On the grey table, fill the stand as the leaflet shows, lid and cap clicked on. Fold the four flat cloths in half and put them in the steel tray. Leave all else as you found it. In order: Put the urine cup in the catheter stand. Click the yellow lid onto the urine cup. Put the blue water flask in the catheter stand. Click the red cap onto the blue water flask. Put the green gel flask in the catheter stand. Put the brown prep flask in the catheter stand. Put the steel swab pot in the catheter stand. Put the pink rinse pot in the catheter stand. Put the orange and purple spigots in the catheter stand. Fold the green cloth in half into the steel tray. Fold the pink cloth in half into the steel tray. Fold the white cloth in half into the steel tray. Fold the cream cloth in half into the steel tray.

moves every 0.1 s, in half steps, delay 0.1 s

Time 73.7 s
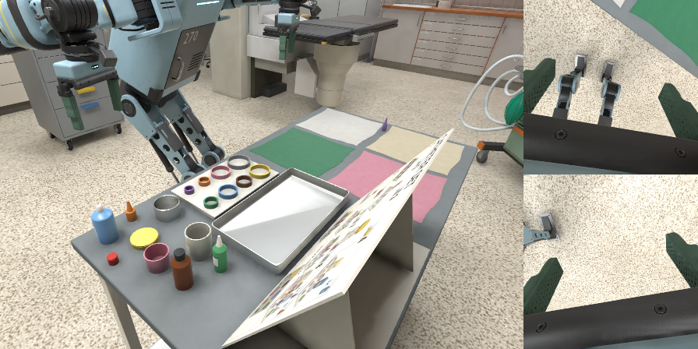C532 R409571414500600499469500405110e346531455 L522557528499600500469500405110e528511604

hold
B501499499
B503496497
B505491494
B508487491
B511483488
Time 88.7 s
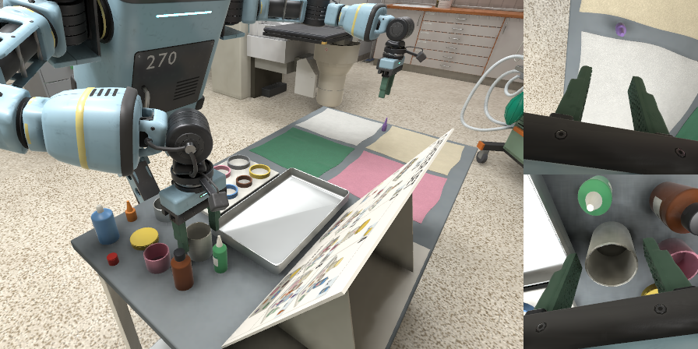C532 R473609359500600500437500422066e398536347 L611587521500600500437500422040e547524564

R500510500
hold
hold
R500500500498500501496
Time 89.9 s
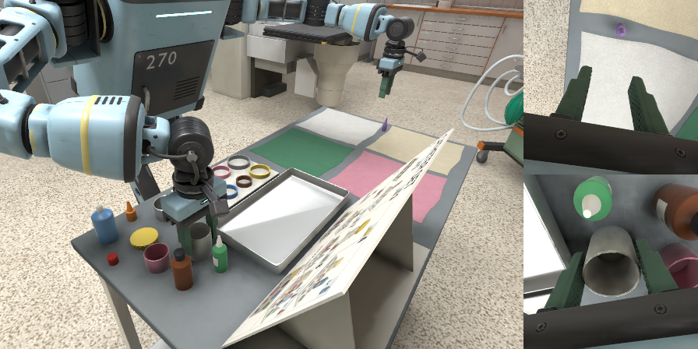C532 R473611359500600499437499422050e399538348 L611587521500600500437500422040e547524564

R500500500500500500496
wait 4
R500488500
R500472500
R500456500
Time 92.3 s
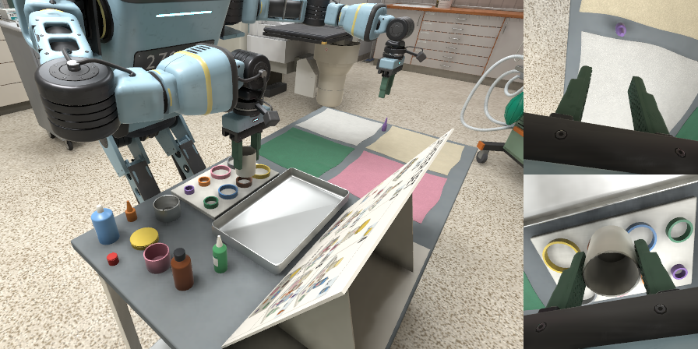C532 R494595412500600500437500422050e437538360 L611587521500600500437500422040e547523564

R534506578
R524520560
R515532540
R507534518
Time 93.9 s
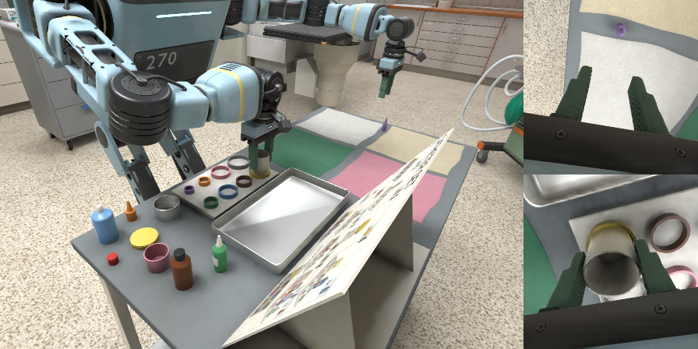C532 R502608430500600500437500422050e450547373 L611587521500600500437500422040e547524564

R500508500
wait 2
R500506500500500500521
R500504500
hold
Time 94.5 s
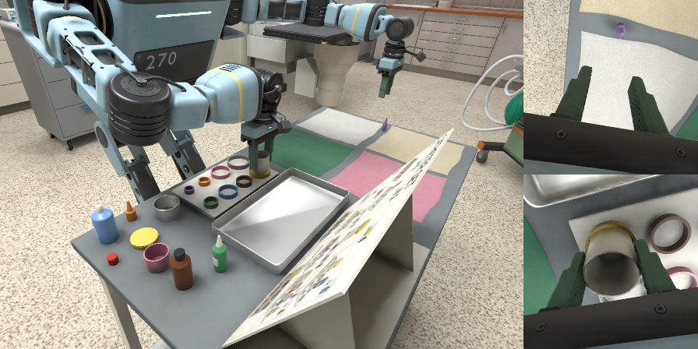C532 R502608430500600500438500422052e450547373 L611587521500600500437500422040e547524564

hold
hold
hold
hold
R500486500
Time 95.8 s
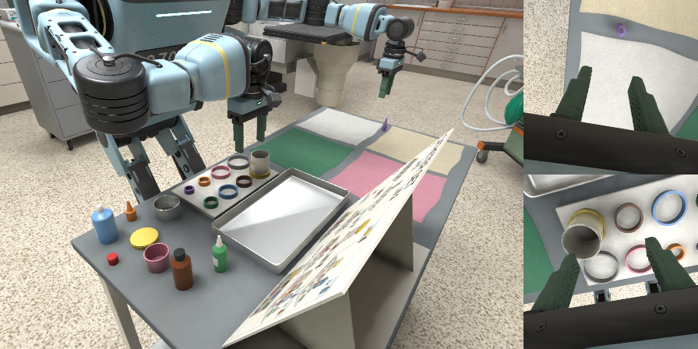C532 R493590422500600500437500422071e445538365 L611587521500600500437500422040e547523564

R429500440
R429500440
R427502441500500500500
R427500441
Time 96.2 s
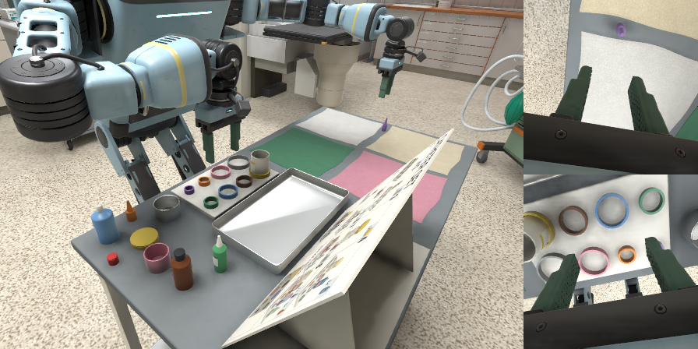C532 R477590409500600500437500422071e427536354 L611587521500600500437500422040e547524564

R426500439
R429500440
R430500441e396478485
R427500441e393474493
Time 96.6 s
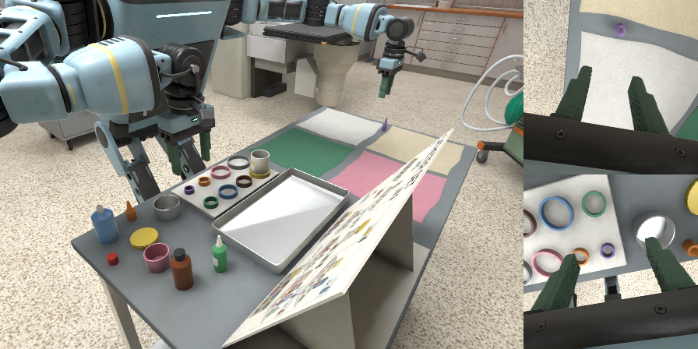C532 R462590396500600500437500422071e404534347 L611587521500600500437500422040e547524564

R427502441e389476502
R430504438
R435508437
R446510441
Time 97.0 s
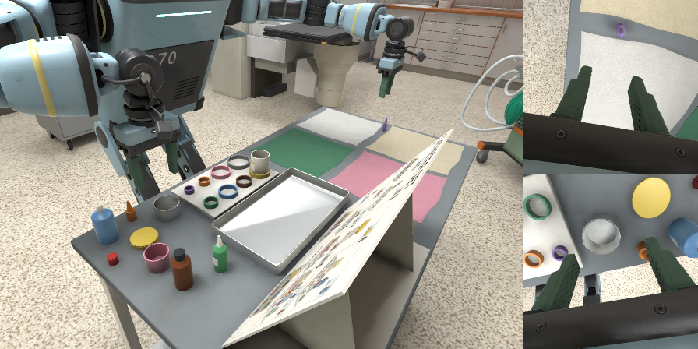C532 R446590382500600500437500422071e380529347 L611587521500600500437500422040e547523564

R458510449
R468510462
R478508474
R490504485
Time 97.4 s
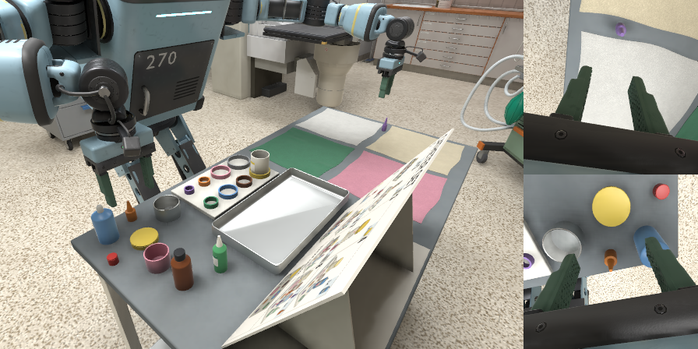C532 R438593372500600500437500422071e365526351 L611587521500600500437500422040e547524564

hold
R500500500
hold
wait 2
R506510498
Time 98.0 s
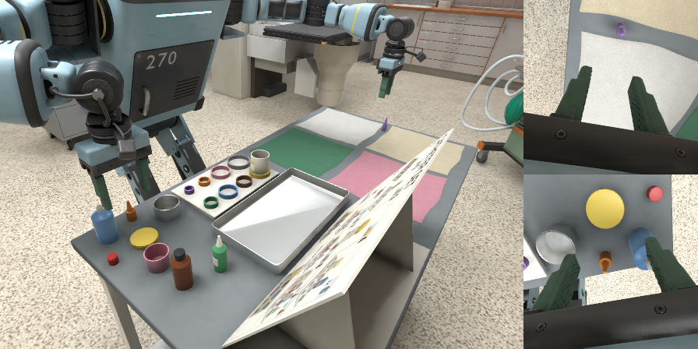C532 R437593371500600500437500422071e363525352 L611587521500600500437500422040e547524564

R512522493
R518536487
R523546486
R520552486
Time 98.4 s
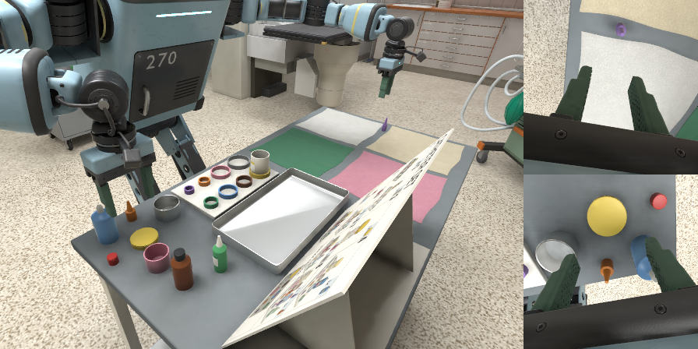C532 R439598369500600500437500422071e366527351 L611587521500600500437500422040e547523564

R515558490
R509554495
R503548497e514512498
R502540499e512508498
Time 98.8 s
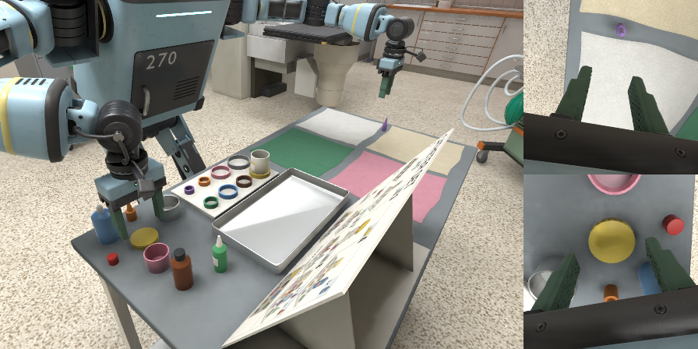C532 R442610367500600500438500422071e370532350 L611587521500600500437500422040e547524564

R500534500
R500526500
R500516500
R500510500
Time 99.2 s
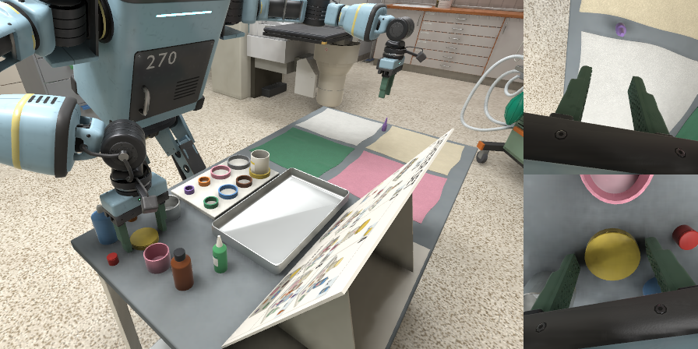C532 R442617367500600499438500422071e372534350 L611587521500600500437500422040e547524564

hold
hold
R500502500500500500460
R500502500498500501460
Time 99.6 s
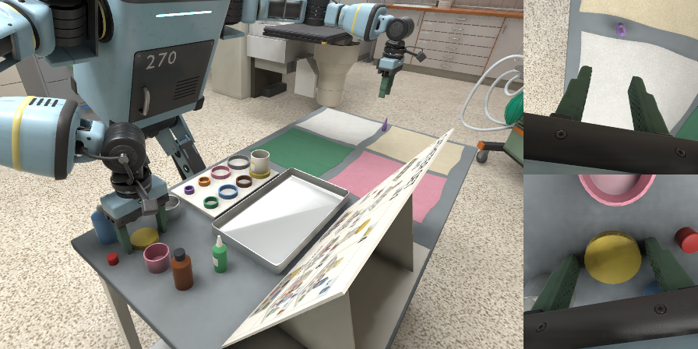C532 R442618367500600500438500422070e372535350 L611587521500600500437500422040e547523564

R499502498498500501460
R499502498500500500490
R499502498500500500490
R499502498498500501490
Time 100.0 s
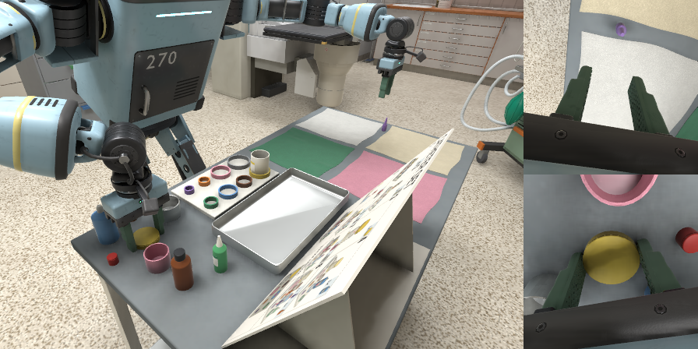C532 R443618367501600500438500422055e372535350 L611587521500600500437500422040e547523564

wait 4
R499490498
R499474498
R500456500
R498442501
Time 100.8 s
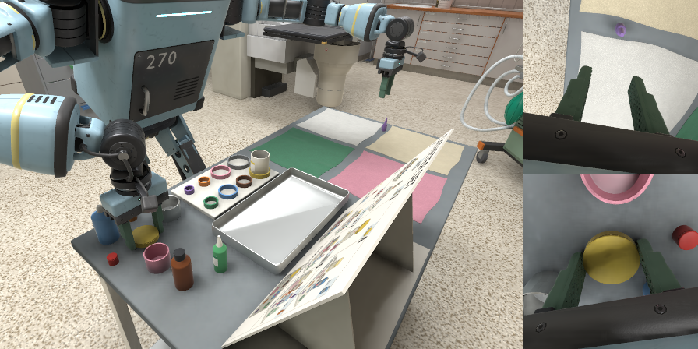C532 R442615367500600499438500422055e372534350 L611587521500600500437500422040e547524564

R501428504
R508420509
R525434526
R543458545e558500485
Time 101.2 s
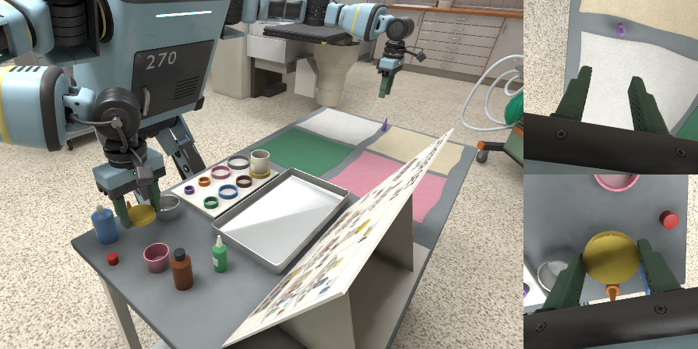C532 R443601368501600499438500422055e370529350 L611587521500600500437500422040e547523564

R557482559e581508482
R564494564
R564500564
R564500564
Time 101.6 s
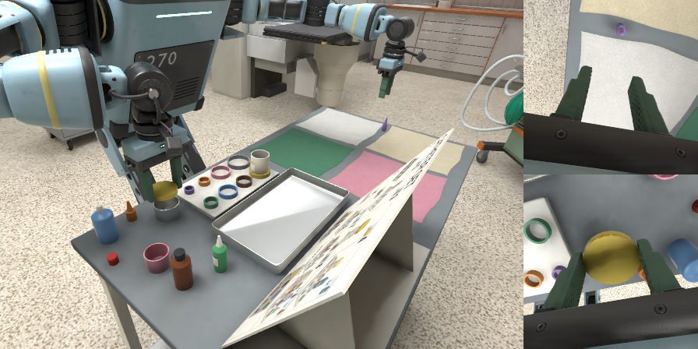C532 R454595380500600499438499422055e385531347 L611587521500600500437500422040e547524564

R564500564
R564500564
R564500564e595514517
R562502565e595510523
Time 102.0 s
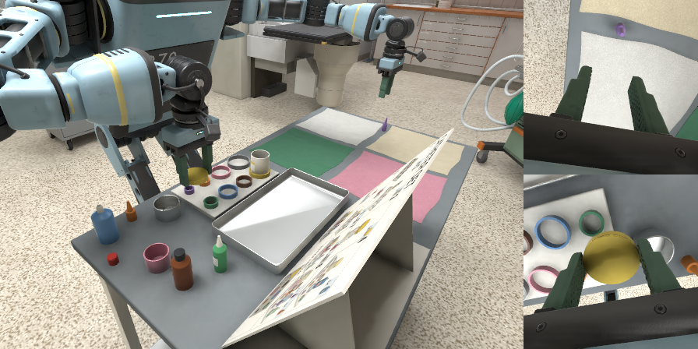C532 R468595394500600499438499422055e406536348 L611587521500600500437500422040e547524564

R564500567
R563500562
R564500564
R562500565
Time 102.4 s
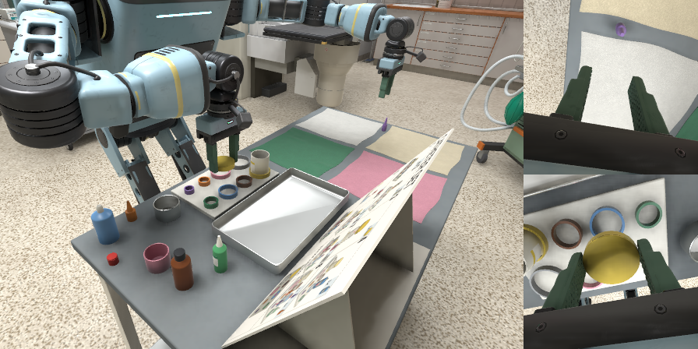C532 R482595408500600499438499422055e427539354 L611587521500600500437500422040e547524564

R562500565
R561500561e572500549
R555502556e563498547
R543504545
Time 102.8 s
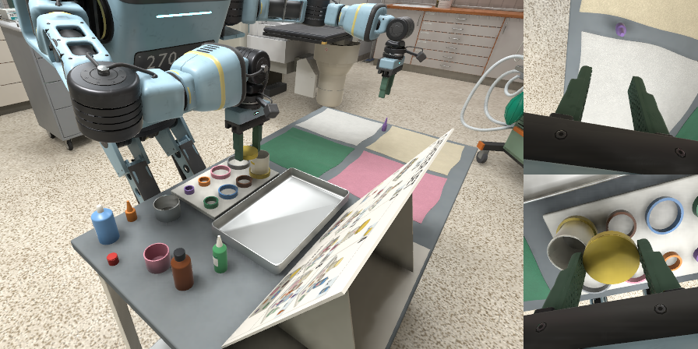C532 R495595423500600499438499422055e444540365 L611587521500600500437500422040e547524564

R526512528
R514518514
R507514505
hold
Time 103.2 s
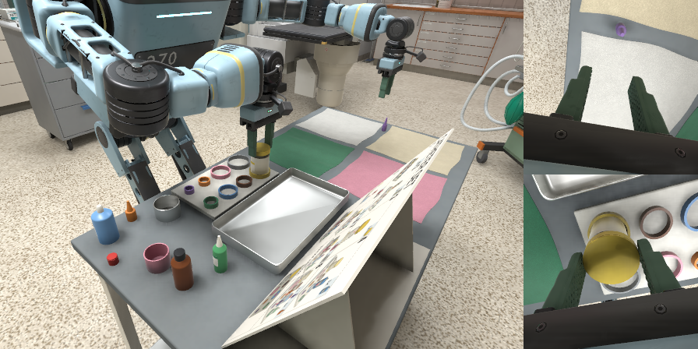C532 R502597430500600499438499422055e451542372 L611587521500600500437500422040e547524564

hold
hold
R499502498
R500506500
R500508500
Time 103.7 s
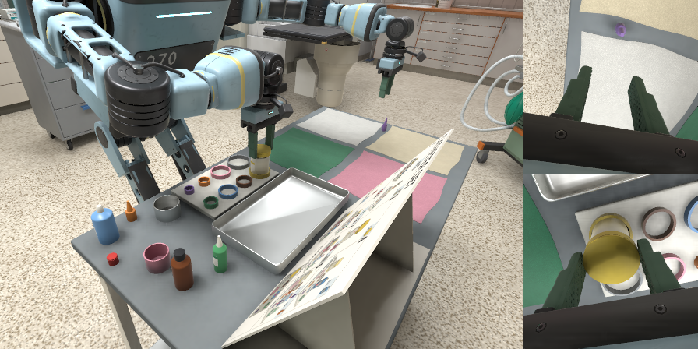C532 R502598430500600499438500422055e451542372 L611587521500600500437500422040e547524564

R500510500
R500510500
R500512500
R500510500
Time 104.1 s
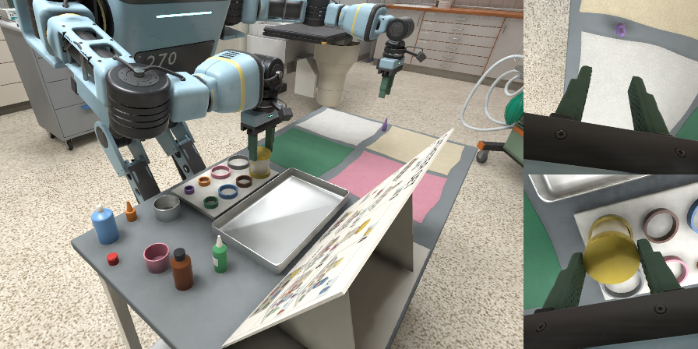C532 R502601430500600499438500422055e451543372 L611587521500600500437500422040e547524564

R500510500
R500510500
R500514500
R500518500
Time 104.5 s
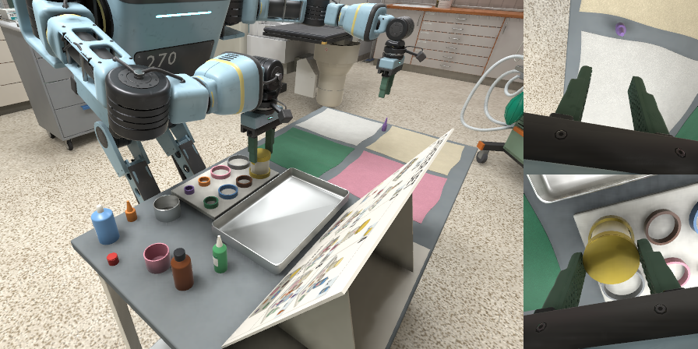C532 R502602430501600499438500422055e450544372 L611587521500600500437500422040e547524564

R500520500
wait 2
R500520500
R500522500
R500524500
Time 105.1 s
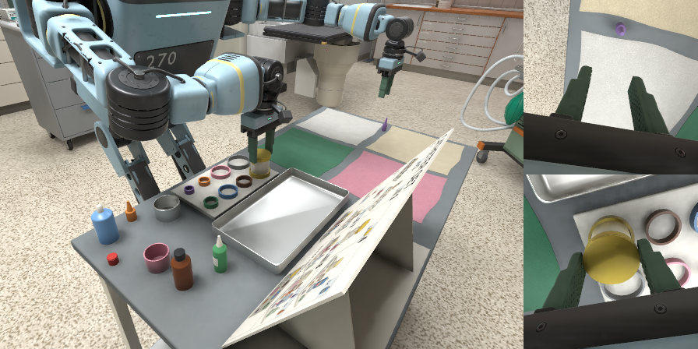C532 R502602430501600499438500422055e450544373 L611587521500600500437500422040e547524564

R500526500
R500526500501500502500
R500526500
R500526500
